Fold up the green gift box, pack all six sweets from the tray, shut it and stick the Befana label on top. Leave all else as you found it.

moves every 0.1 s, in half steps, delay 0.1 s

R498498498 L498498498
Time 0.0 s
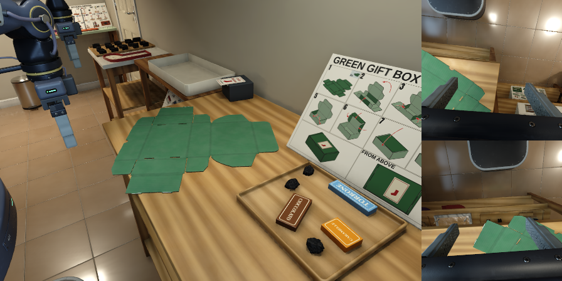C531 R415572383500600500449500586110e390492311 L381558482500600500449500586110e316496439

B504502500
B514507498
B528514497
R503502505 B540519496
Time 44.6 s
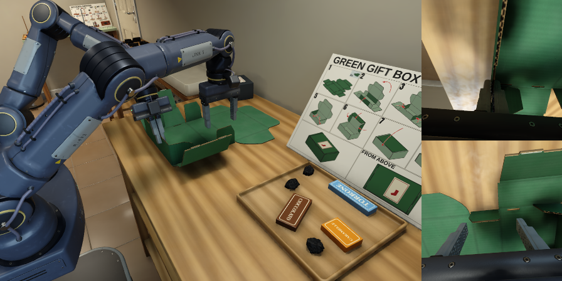C531 R503599438499600500413499451080e451541379 L455609429522590463587499549003e375523477

R504498503
hold
hold
R502532500
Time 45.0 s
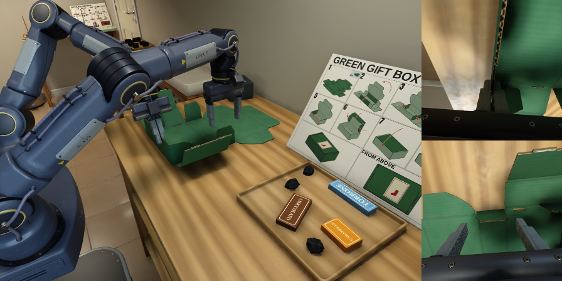C531 R504599438500600500413500451080e451541380 L455609429522590463587499549003e375523477

R504562503500498500500
R500570500
R496552497
R493532495
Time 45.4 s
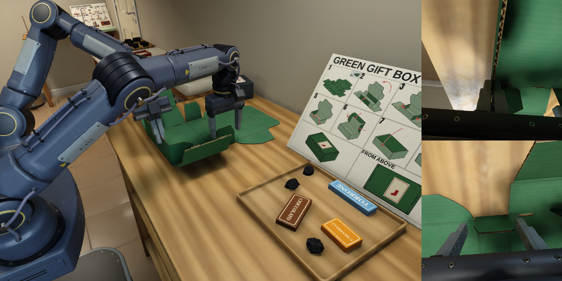C531 R504611439500600500413500451080e453544379 L455609429522590463587499549003e375523477

R489512494
R485484491
R480468488
R470460485
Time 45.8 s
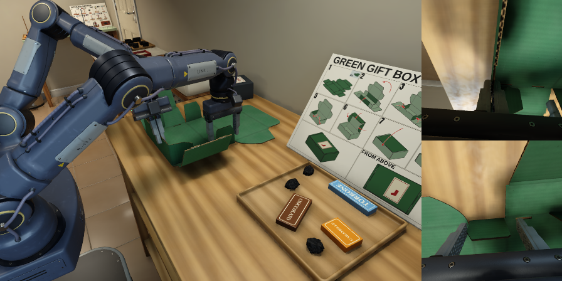C531 R501610437500600500413500451081e452541377 L455609429522590463587499549003e375523477

R459460479
R450466473
R445476468
R439490465
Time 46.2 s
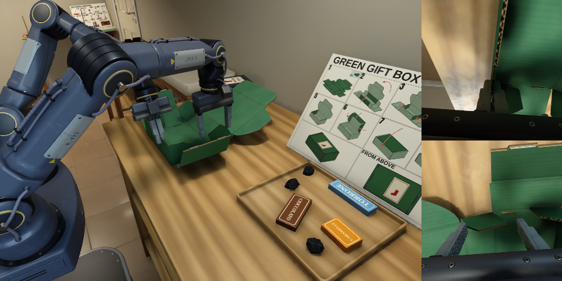C531 R493602432502600501413502451081e447531369 L454609429521590463588499548003e376524478

R437500465
R441512467
R448524471497500504485
R463530477
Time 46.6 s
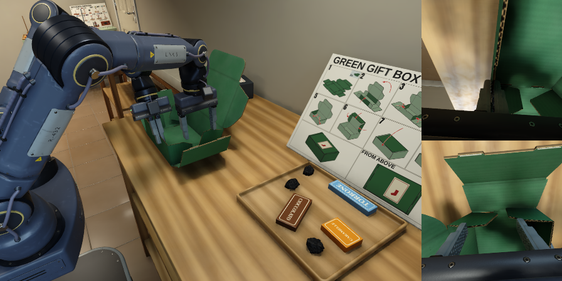C531 R482602426503600502413503451080e441524361 L454609429521590463588499548003e376524478

R476532486 L500512500500500502528
R491528494
R494524497
R496524497497500506500
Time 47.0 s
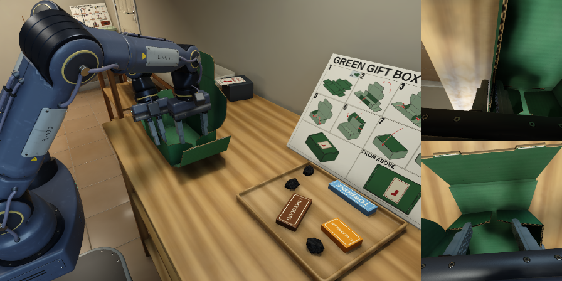C531 R480604425502600501413503451064e440523360 L454610429521591463588500548025e377524478

L497490504500498500540
R496526497 L490458521
L483428540498494500500
L482428560489478502500
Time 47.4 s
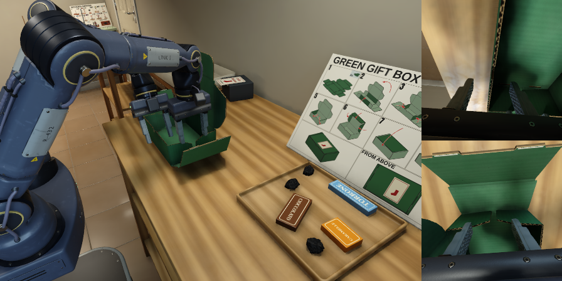C531 R480604425502600501413502451064e440523360 L453603433522590463586500550065e371522479

L485442575481460505500
L488454583479450504500
L489456585477448504500
L489456587477448504500
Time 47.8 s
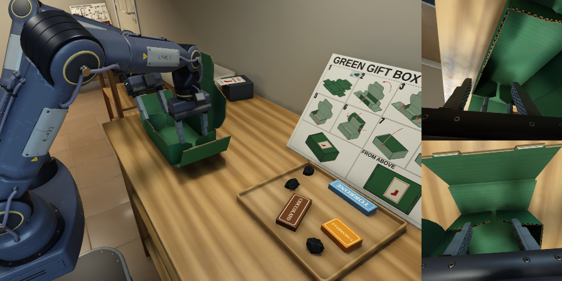C531 R480604425502600501413502451064e440523360 L450593448531586459569510572065e360519481

L489458589477448504500
L489466589477448504500
L488480591477450504500
L488496591477450504500
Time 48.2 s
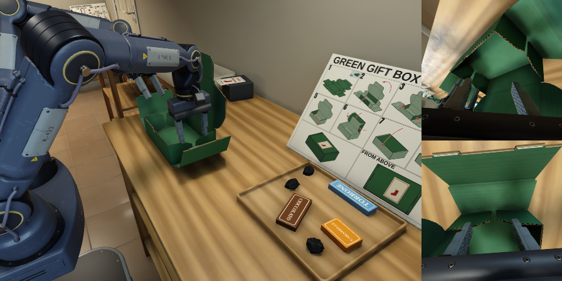C531 R480604425502600501413502451064e440523360 L448585470546579459532528590065e347516481

L486508593477450504500
L486516595477450504500
L485518597477448504500
L485518597477448504500
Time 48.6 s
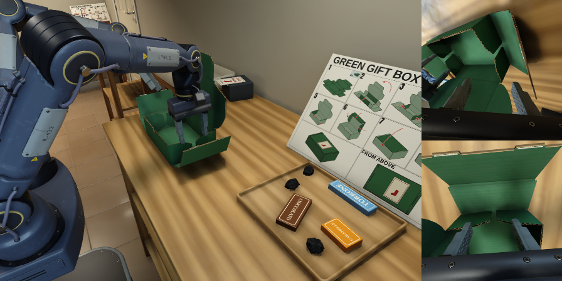C531 R480604425502600501413502451064e440523360 L445587491558574466496545589065e343517483

L486518595479450504500
L480526594479448504500
L476534579479452504500
L482526548485470504500
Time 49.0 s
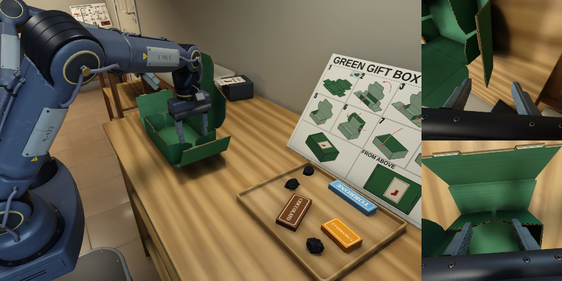C531 R480604425502600501413502451064e440523360 L440593510566571477464557573065e342519486

L493508515496490501500
hold
hold
hold
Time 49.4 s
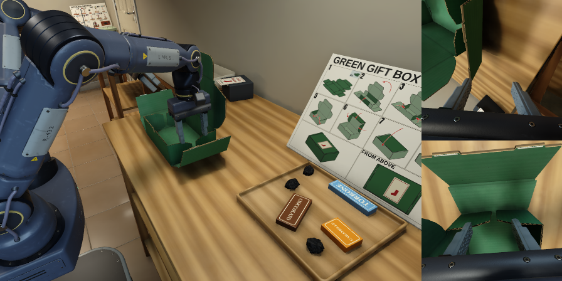C531 R480604425502600501413502451064e440523360 L440594512567571478460559570065e342519486

hold
L502498498
L503498496
hold
L500500498
hold
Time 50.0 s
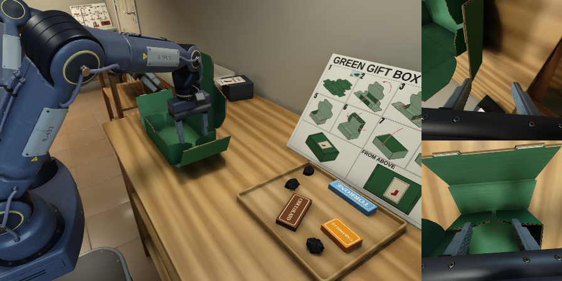C531 R480604425502600501413502451064e440523360 L440594512567571478460559571065e342519486

hold
L508538491489502494500
L516570480478502488500
L525558464476502488500
L532516445483500491500
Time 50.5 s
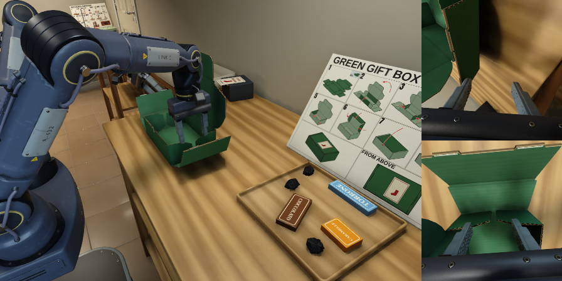C531 R480604425502600501413502451064e440523360 L443604508570564469465569563065e344524493

L534498435493500495500
L534498435
L533498437
L536500435500500500495
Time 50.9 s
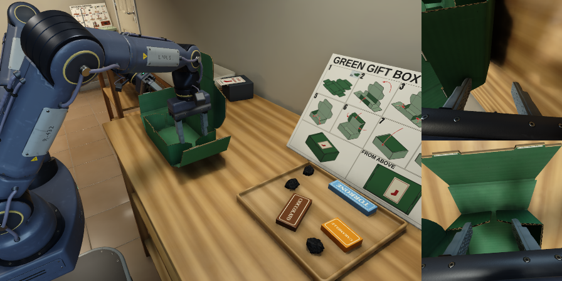C531 R480604425502600501413502451064e440523360 L450603495572561467467572561065e347524492

L533500437
L533500439500500502490
L531496440504502503500
L527494448509502506494
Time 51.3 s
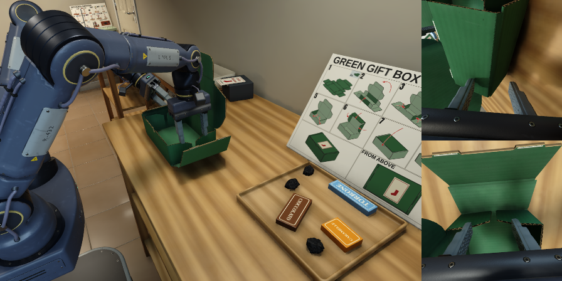C531 R480604425502600501413502451064e440523360 L457603482572561467466572561056e351523490

L519494463520502512500
L510498477531500518494
L507502485542500526500e535464427
L504510490552500529497e542468420
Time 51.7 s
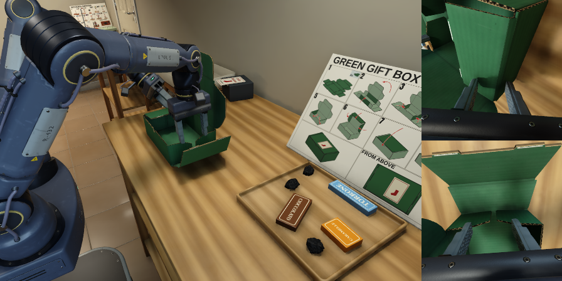C531 R480604425502600501413502451064e440523360 L460602477563575482459553574045e357517478

L503516494555500532500e550474411
L503520496554500530500e557482406
L500526502546500526500
L497530506539500523500
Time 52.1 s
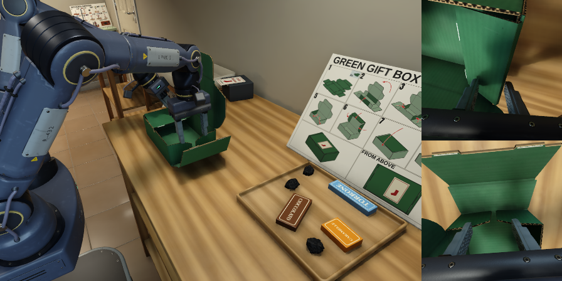C531 R480604425501600501413502451064e440523360 L460606476547588513452513587042e368512460

L497536506524500514500
L500540502509500506497
L500540502
L500536500
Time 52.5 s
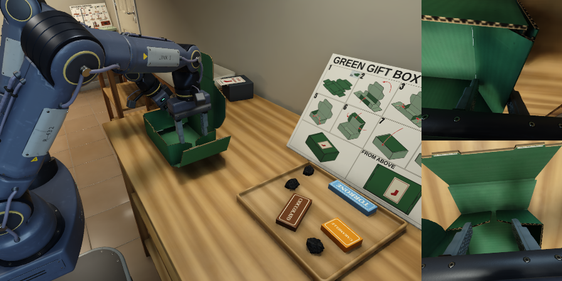C531 R480604425501600501413502451064e440523360 L460614477541589522452500588039e375514454

L500524500
L498512502502500500487
L495504507
L497502504500500500490
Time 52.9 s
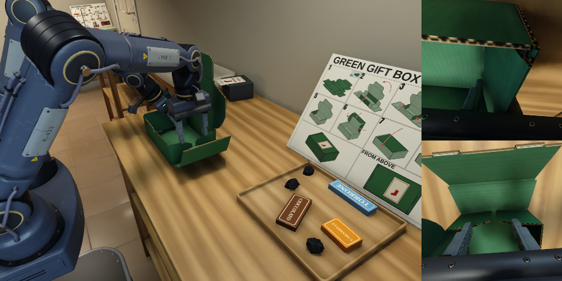C531 R480604425501600501413502451064e440523360 L460617478541588523452500588028e377515454

L494502509500500500490
L495500507500500500490
L495500507500500500490
L498500502500500500493
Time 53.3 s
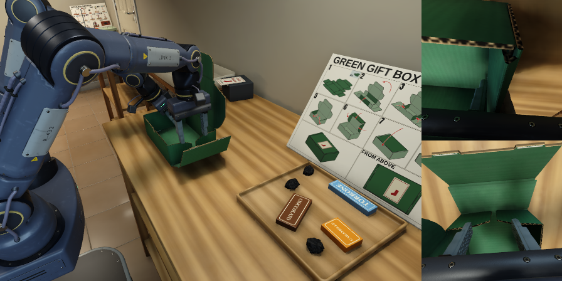C531 R480604425501600501413502451064e440523360 L459617479541588522452500588014e376515455

hold
hold
hold
hold
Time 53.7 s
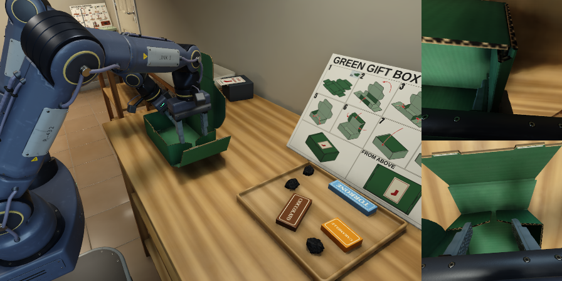C531 R480604425501600501413502451064e440523360 L459617480541588523452500588010e376515455

hold
hold
hold
hold
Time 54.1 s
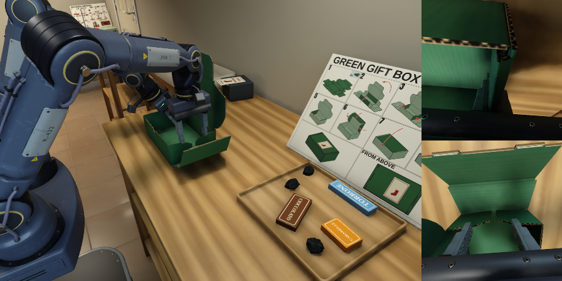C531 R480604425501600501413502451064e440523360 L459617480541588523452500588009e376515455

hold
hold
hold
hold
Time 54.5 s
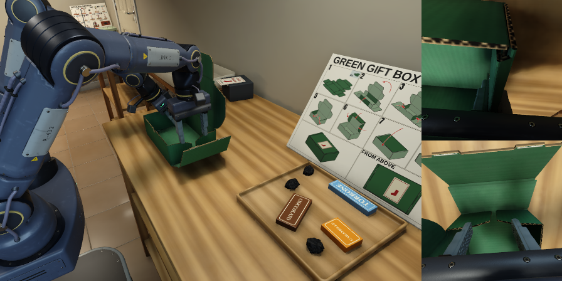C531 R480604425501600501413502451064e440523360 L459617480541588523452500588009e376515455

L500510498
L500520498
L500530498
L498534498
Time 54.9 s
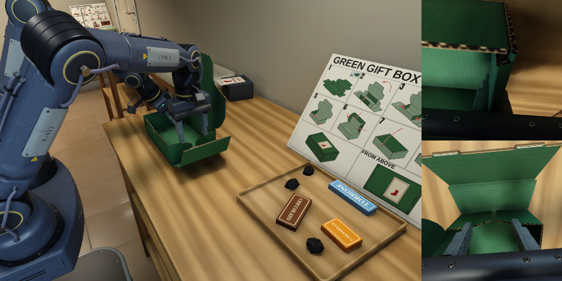C531 R480604425501600501413502451064e440523360 L459618480542588523452500588009e377515454

L498534498
R496518497
R493478495 L500522498
R492436490499502504500 L500510500
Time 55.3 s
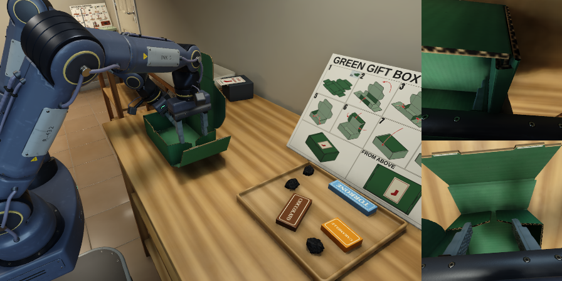C531 R479603424500600500413500451066e440523360 L458619480540589522452500588010e377515455

R494416485507514505500 L500506500
R498430475513530508500
R501450468518542513500
R506462466520548516500
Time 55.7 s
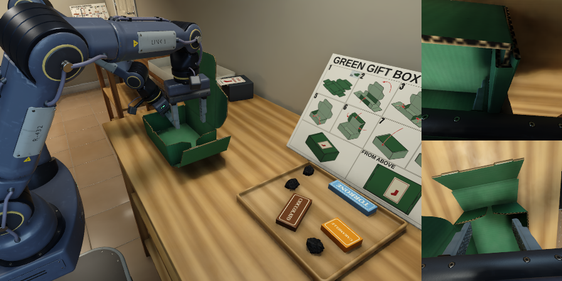C531 R479588420495599509405498468066e435519352 L458619480540589522452500588009e377515455

R508468463521550518500
R510470465522550516500
R516480466522550516500
R522494469522552516500
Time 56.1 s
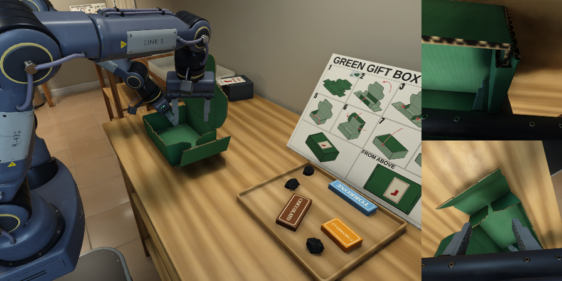C531 R482582413490596528401489504066e431517343 L458619480540589522452500588009e377515455

R527510472522550516500
R531516475522550516500
R535522476522550516500
R537524474522550516500
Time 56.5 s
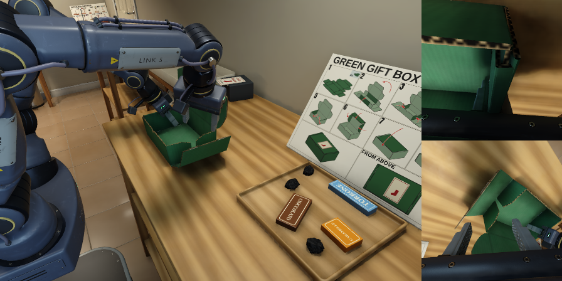C531 R488585407493588546411474538066e429516337 L458619479540589522452500588009e377515455

R537524474522550516500
R537524474522550516500
R537524474522550516500
R539524474522550516500
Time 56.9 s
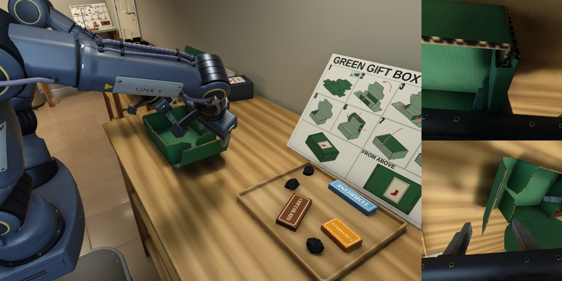C531 R496590402501581559431458559066e429517334 L458619479540589522452500588009e377515455

R539524472522550516500
R537522472522548514500
R523514482513532508500
hold
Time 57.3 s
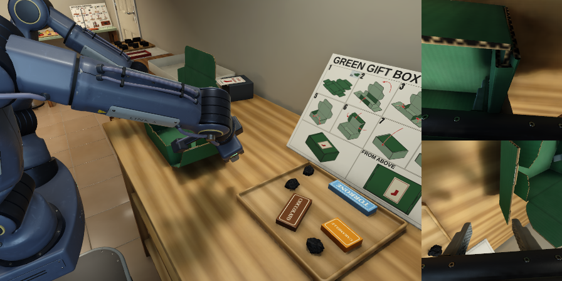C531 R504595396516571568461441571066e429518330 L458619479540589522452500588009e377515455

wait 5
R498498502
hold
hold
hold
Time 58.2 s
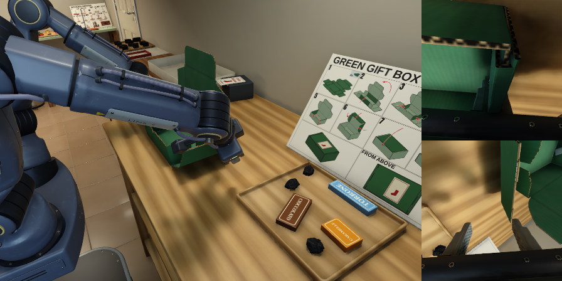C531 R504595396516572568461442571066e429518330 L458619479540589522452500588009e377515455

R493538507513500506500
R487568516524500512500
R478550535524500512500
R466510555517500509500
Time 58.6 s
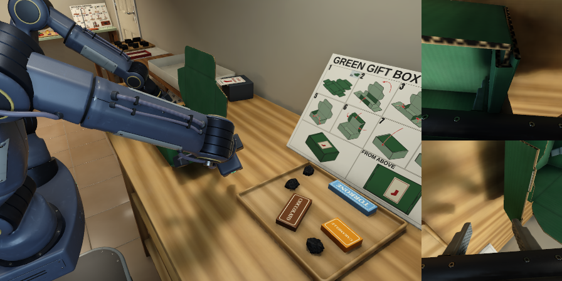C531 R502604400512563577465430563066e436523328 L458619479540589522452500588009e377515455

R463492565
R463496565
R463498565
R463498565500500500494
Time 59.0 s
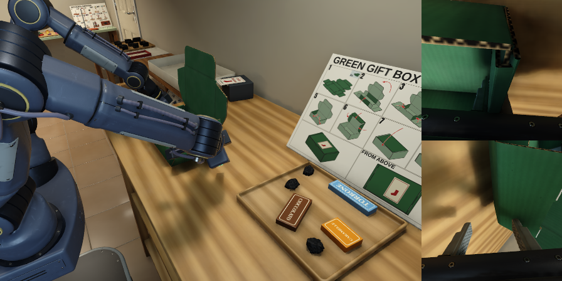C531 R495603412511561578467428561066e436522330 L458619479540589522452500588009e377515455

R463500563
R461500562500500500489
R464496559496498497500
R469492551490498496495
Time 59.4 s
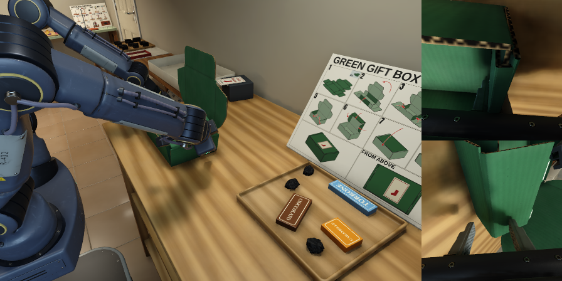C531 R487603427511561578466428561055e436521335 L458619479540589522452500588009e377515455

R478492535479500490500
R486496520470500485494
R490502512457498476500e462470558
R492508509448498473497e458472570
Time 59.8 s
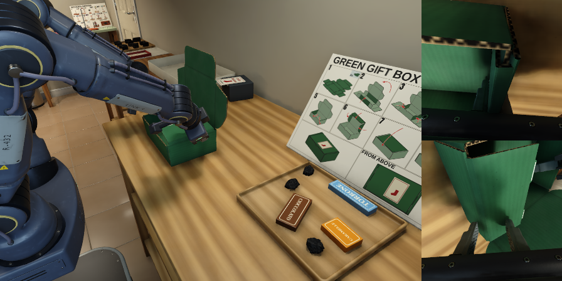C531 R485602432518575564460446574045e430516345 L458619479540589522452500588009e377515455

R495514505446500470500e453476585
R495520503446500470500e451482597
R500526500452500473500
R503530494459500477500
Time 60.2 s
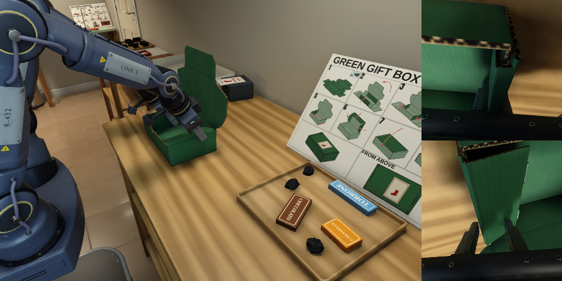C531 R484605432535587533452486587042e420512363 L458619480540589522452500588009e377515455

R503536494474500485500
R500538498489500494497
R500538498
R498536500
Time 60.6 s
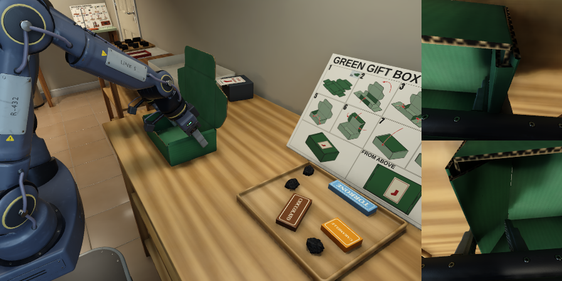C531 R484613432541588523452500587040e418513373 L458619480540589522452500588009e377515455

R498524500
R498514498500502500487
R501508496
R501504496500498500490
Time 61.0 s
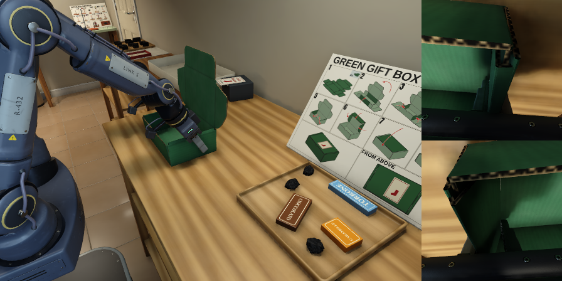C531 R485616431542588523452500588029e419514375 L458619480540589522452500588009e377515455

R504502490500498500490
R504502490500500500490
R503500492500500502490
R501500496500500502492
